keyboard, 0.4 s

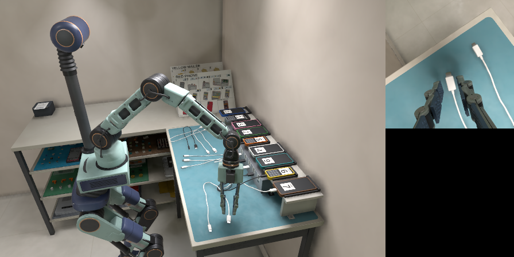R 114 813 784, -5 95 -30, -99 0 14, 28. Base. Camera 871, -2 49 87, 100 4 0

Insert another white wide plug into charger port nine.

> f9 e1
